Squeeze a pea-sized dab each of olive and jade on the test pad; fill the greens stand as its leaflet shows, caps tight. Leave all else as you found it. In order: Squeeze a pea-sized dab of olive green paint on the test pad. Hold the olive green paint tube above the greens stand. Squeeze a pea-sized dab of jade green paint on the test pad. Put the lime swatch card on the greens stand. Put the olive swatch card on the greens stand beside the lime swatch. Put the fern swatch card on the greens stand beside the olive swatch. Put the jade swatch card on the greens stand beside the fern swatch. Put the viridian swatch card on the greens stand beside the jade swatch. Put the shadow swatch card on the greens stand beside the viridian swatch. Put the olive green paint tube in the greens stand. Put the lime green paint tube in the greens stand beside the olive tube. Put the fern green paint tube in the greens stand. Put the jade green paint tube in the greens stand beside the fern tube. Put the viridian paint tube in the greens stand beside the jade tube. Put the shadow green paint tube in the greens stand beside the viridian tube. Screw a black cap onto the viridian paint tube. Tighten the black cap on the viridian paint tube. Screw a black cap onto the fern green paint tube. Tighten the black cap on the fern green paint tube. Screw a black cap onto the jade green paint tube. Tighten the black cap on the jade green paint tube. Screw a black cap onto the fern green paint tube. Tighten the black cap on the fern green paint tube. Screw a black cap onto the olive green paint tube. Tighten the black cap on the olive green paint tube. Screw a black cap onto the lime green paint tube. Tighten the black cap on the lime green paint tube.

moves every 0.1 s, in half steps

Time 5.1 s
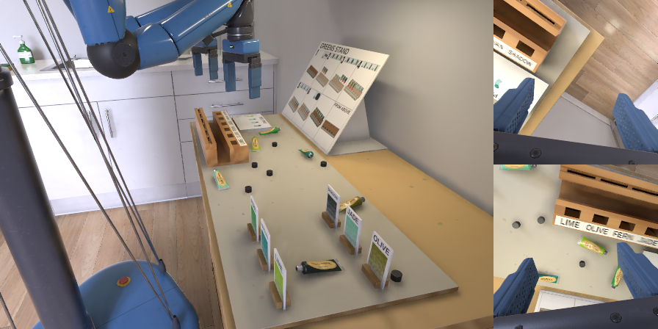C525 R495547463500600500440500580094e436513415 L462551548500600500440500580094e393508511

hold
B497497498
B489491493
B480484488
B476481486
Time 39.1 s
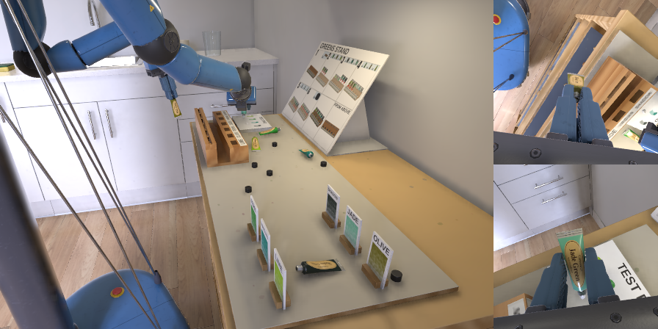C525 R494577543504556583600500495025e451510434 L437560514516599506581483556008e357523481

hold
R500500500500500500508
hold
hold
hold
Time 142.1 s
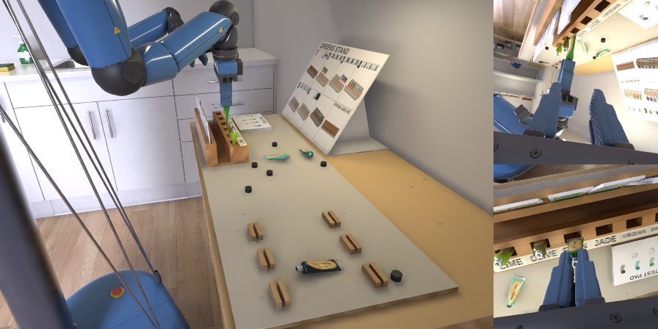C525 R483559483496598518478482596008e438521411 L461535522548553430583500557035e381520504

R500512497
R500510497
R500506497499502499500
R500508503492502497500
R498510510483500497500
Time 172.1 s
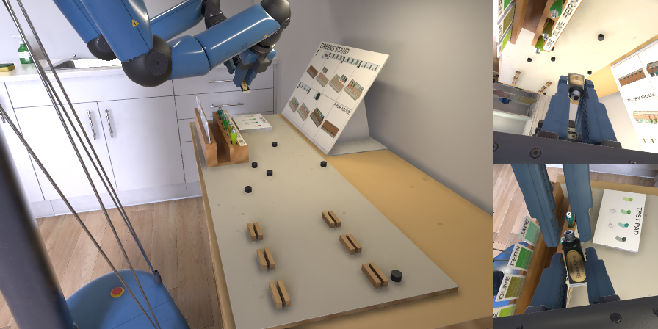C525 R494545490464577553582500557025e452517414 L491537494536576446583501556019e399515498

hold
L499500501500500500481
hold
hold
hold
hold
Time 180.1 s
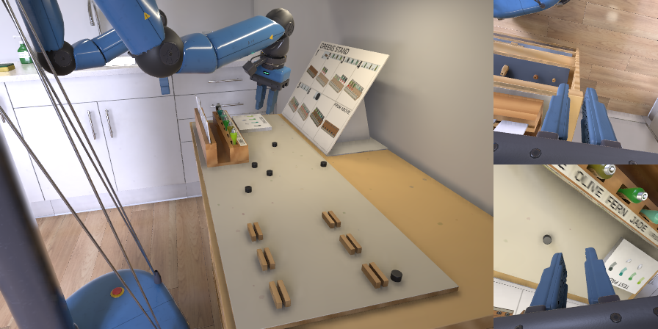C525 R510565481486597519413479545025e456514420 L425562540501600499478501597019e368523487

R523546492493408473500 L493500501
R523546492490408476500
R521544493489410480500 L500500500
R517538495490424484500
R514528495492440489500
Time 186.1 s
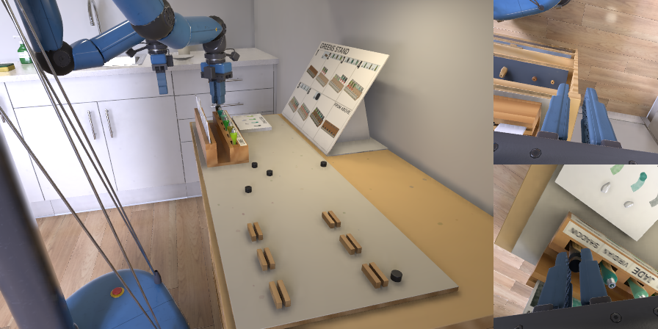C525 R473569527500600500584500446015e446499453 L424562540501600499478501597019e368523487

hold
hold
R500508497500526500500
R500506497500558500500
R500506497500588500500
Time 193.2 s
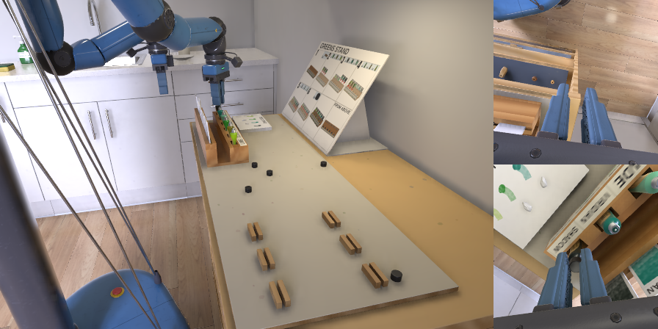C525 R473570527500600500449500414015e446500452 L424562540501600499478501597019e368523487

R499500499500618500500
R499500499500618500500
R497500500500618500500
R497500500500618500500
R499500501500618500500
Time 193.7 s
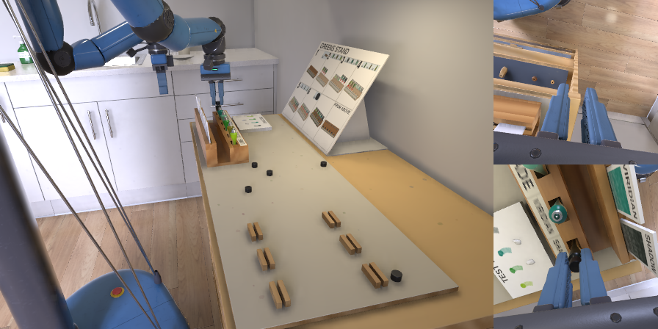C525 R473570526500600499400500508015e446500452 L424562540501600499478501597019e368523487

R499500501501618499500
R499500501501618499500
R500500500500618500500
R501500501500618500500
R501500501501618499500
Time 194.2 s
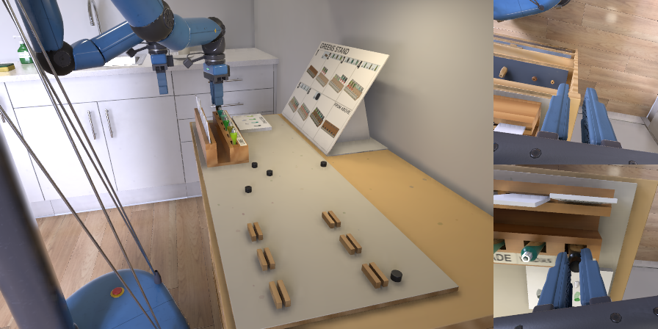C525 R472570527500600500463500593015e446500452 L424562540501600499478501597019e368523487

R500500503501618499500
R501500501500618500500
R501500501500618500500
R501500501500618500500
R501500501500618500500
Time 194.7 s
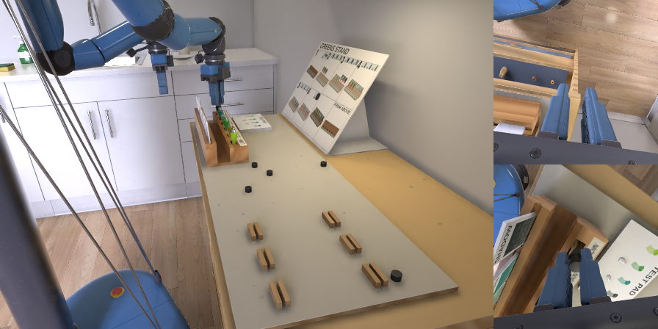C525 R472570527500600500568500574015e446500453 L424562540501600499478501597019e368523487

R503500500501618499500
R503500500501612499500
R503500500500590500500
R501500501500562500500
R500500500500534500500
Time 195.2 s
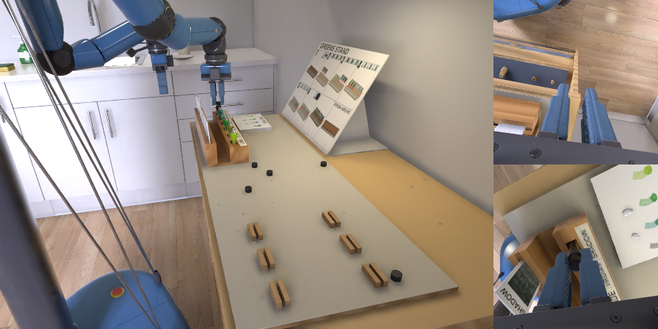C525 R473570527500600500600500493015e446499453 L424562540501600499478501597019e368523487

hold
hold
R500500500500500500514
R500500500500500500510
hold
hold
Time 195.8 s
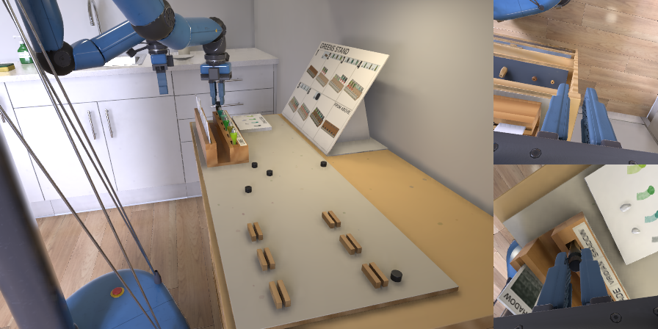C525 R473570527500600500599500488023e446499453 L424562540501600499478501597019e368523487

hold
hold
hold
hold
hold
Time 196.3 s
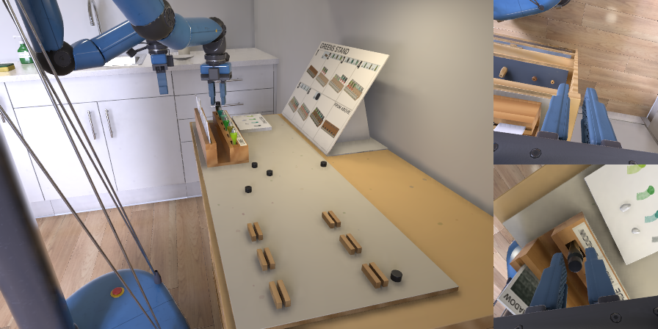C525 R473570527500600500599500488025e446499453 L424562540501600499478501597019e368523487

R500492500
R500484497500496500500
R504476487500484500500
R509468475500470500500
R513464459500448500500
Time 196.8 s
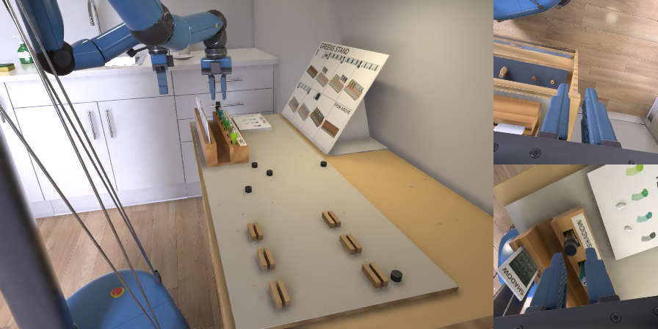C525 R474564524500600501600500505025e446502450 L424562540501600499478501597019e368523487

R519466445500428500500
R525472431499412499500
R526476421499402499500
R528488417499396501500
R529500415499396501500
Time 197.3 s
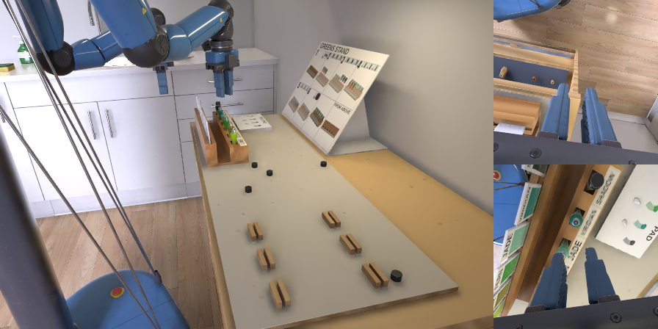C525 R481558504500600501559499581025e445512435 L424562540501600499478501597019e368523487

R531508414499396499500
R529512413499398499500
R529514413497398500500
R531516414497398500500
R529516415500398500500
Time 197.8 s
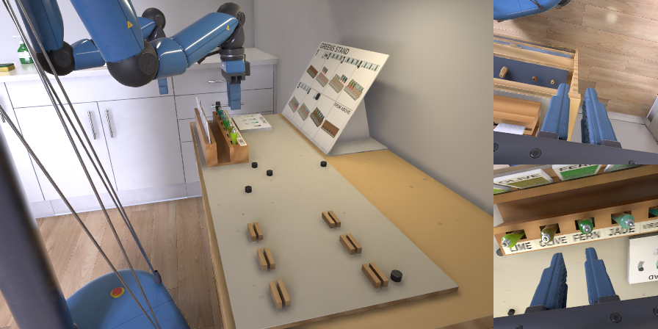C525 R489562480500600500467500594025e443518419 L424562540501600499478501597019e368523487

R528514417500400500500
R528512417499402499500
R529514418499402499500
R528516420499402499500
R526516421499404499500
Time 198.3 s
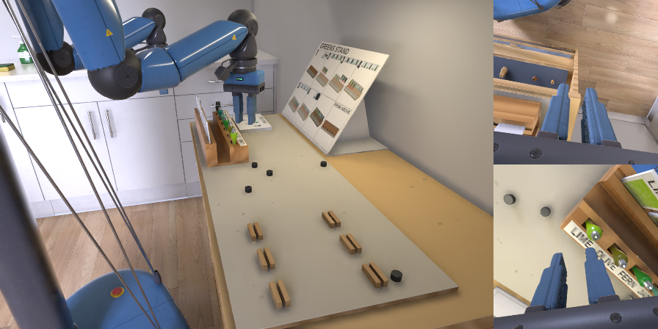C525 R497566458500600501405500530025e438522407 L424562540501600499478501597019e368523487

R525526428499414499500
R522540439499426499500
R515550455497446500500
R509552475499466499500
R504542487500484500500
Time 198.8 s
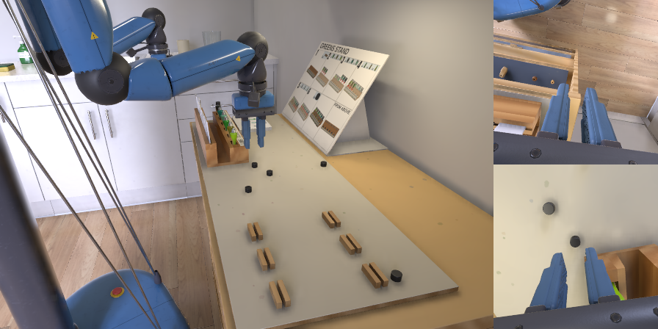C525 R501577445500600500402500478025e435523401 L424562540501600499478501597019e368523487

R501526496
R500512500
hold
hold
R500500500
hold
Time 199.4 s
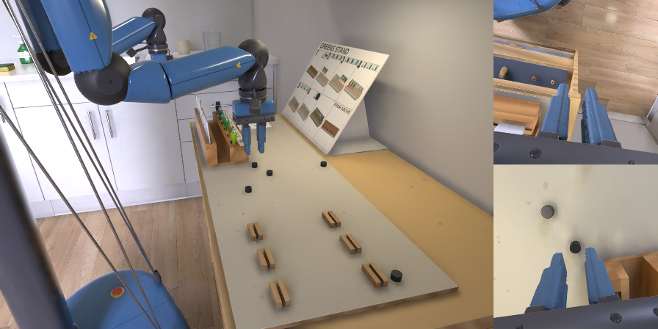C525 R502580445500600500403500478025e435523401 L424562540501600499478501597019e368523487

R500506500
R501512499
R501524499
R500534497
R500534497
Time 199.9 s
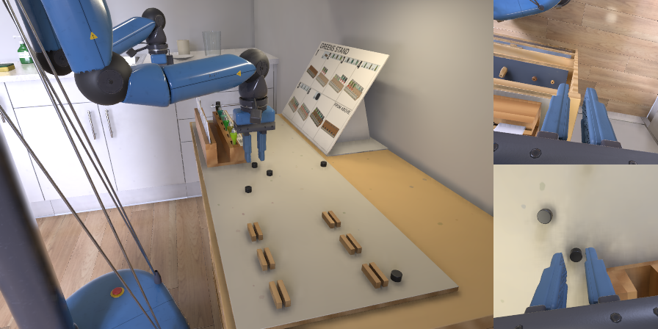C525 R502586444500600500403500478025e435523401 L424562540501600499478501597019e368523487

R499528499
R500518500
R500510500
R500504500
hold
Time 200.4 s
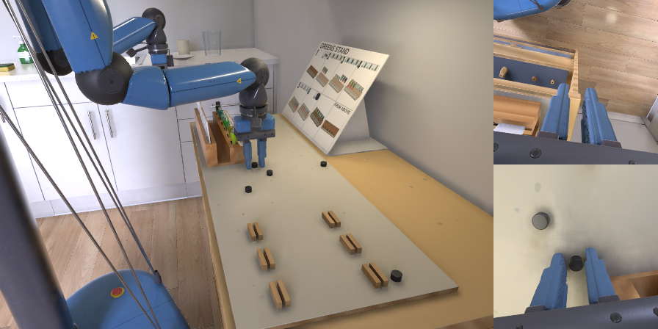C525 R502590444500600500403500478025e435523401 L424562540501600499478501597019e368523487

hold
R500500500500500500475
hold
hold
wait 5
R500494500
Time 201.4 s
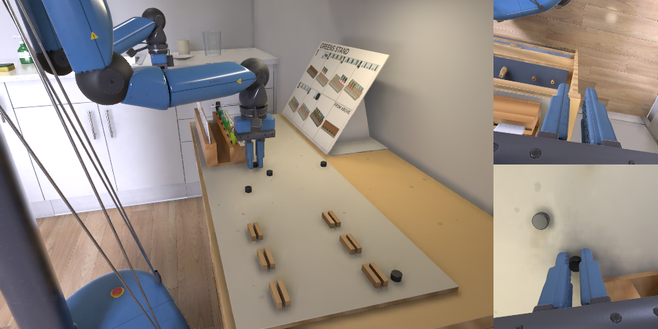C525 R502590444500600500403500478015e435523401 L424562540501600499478501597019e368523487

R503488503
R515480507500498500500
R528474514500494500500
R529470530500484500500
R522468548500468500500
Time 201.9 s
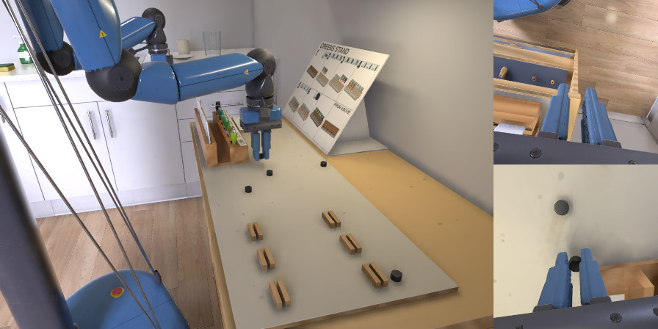C525 R507584448500600500404500472015e440522404 L424562540501600499478501597019e368523487

R502462568500444500500
R479458582500424500500
R458456589500410500500
R442454593500402500500
R437454595500398500500
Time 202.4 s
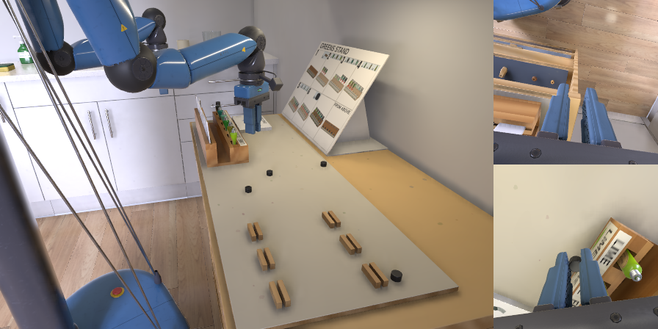C525 R500573470500600499448500415015e443520413 L424562540501600499478501597019e368523487

R437454595501398501500
R438456597501398501500
R439462598501398501500
R444474600501400501500
R451484598501406501500
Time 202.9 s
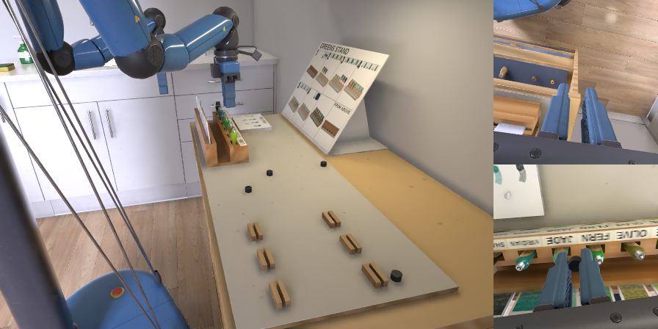C525 R483563497500600500541500409015e444515428 L425562540501600499478501597019e368523487

R461498586500420500500
R471508568500438500500
R483510542501460501500
R493506521503480500500
R499504507503492500500
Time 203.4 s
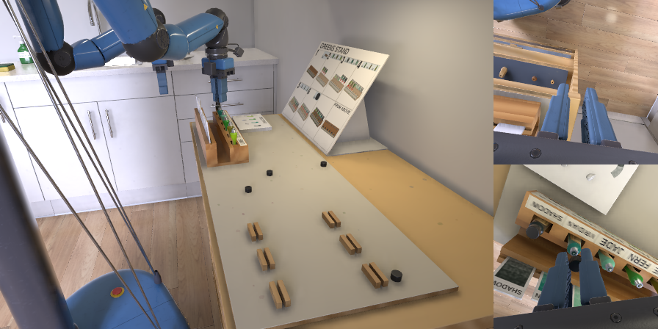C525 R476564513500600500580500440015e444509439 L424562540501600499478501597019e368523487

hold
R500500500500500500500
R500500500
hold
hold
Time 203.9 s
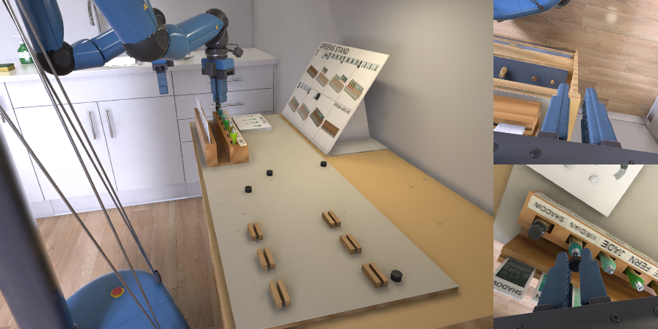C525 R476564513500600500581500441015e444509440 L424562540501600499478501597019e368523487

R500506500
R500514500
R500518500
R500520500
R497520500
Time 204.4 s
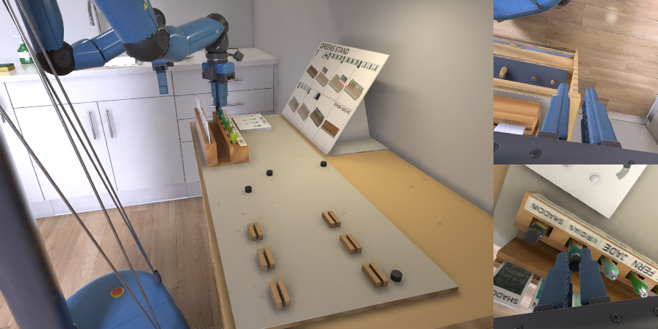C525 R476568513500600500581500441015e444509440 L424562540501600499478501597019e368523487

R497516500
R500510500
R500512500
hold
hold
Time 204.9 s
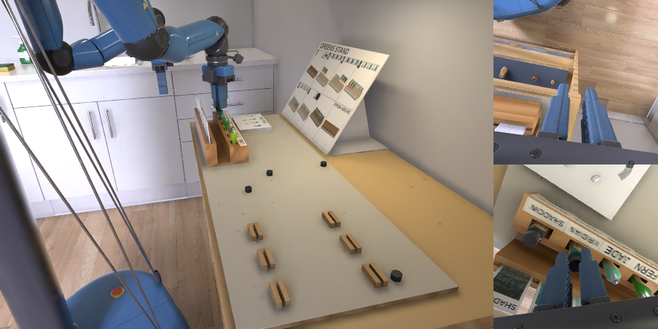C525 R476569514500600500581500441015e445509440 L424562540501600499478501597019e368523487

R500510497
hold
R500508497500504500500
R499504499500526500500
R499504499499556501500
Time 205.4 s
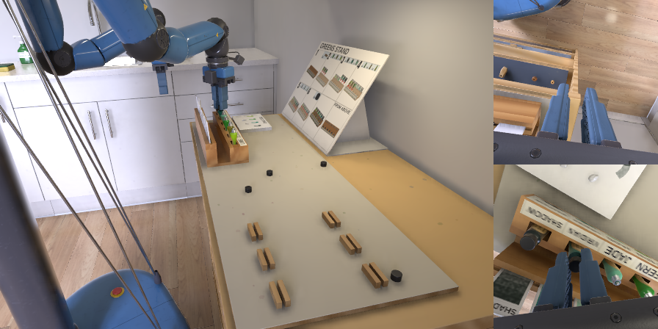C525 R476570513500600501576500435015e444509440 L424562540501600499478501597019e368523487

R499504499499586501500
R499504499500608500500
R499504499500616500500
R499504499501618501500
R499504499501620501500
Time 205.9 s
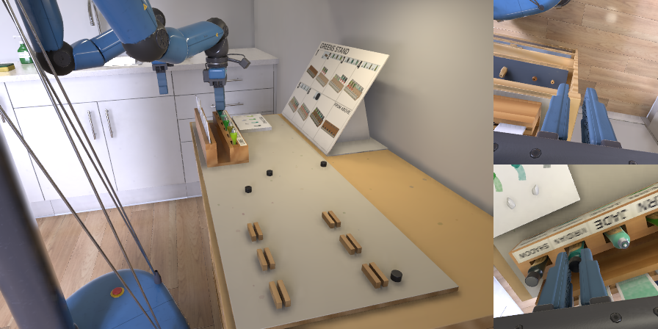C525 R476570513501600500500500400015e444510439 L424562540501600499478501597019e368523487

R499504499499620501500
R497504500499618501500
R497504500501618501500
R497504500501620501500
R497504500500620500500
